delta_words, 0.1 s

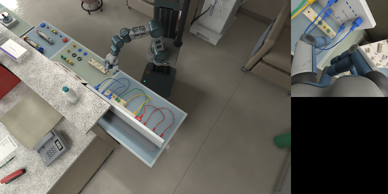R -323 1153 764, -38 86 -35, -80 -11 60, 52, tips 0 -41 157, -16 0 125, 0 30 158, 23 0 96. Base. Camera 2247, -3 91 41, 100 3 0

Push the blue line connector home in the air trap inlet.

R right 39 up 26 away 17 tipaway 0t500500500i496500496m500500500r501500503 B500500500
